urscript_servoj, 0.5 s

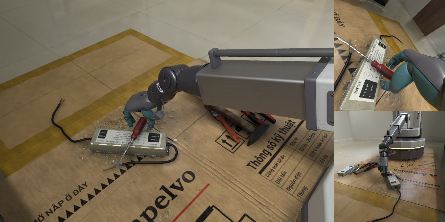R joints -3 69 198 18 -34 -34, 783 78 63, 3 -6 -100, 92 40 0, 44, tips 15 18 122, 23 77 123, 6 77 123, -9 31 79, -18 32 70. Torso joints 10. Camera 325 434 655, 51 -53 -68, -72 -69 0
servoj([-0.0490, 1.1982, 0.198, 0.3121, -0.5870, -0.5922])
rq_move(135)
set_thumb([0.015, 0.018, 0.122])
set_index([0.023, 0.077, 0.123])
set_middle([0.006, 0.077, 0.123])
set_ring([-0.009, 0.031, 0.079])
set_little([-0.018, 0.032, 0.070])
set_torso([0.010])

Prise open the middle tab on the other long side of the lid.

servoj([-0.0492, 1.1977, 0.198, 0.3130, -0.5865, -0.5933])
rq_move(179)
set_thumb([0.015, 0.026, 0.122])
set_index([0.023, 0.070, 0.123])
set_middle([0.006, 0.067, 0.123])
set_ring([-0.009, 0.031, 0.077])
set_little([-0.018, 0.032, 0.071])
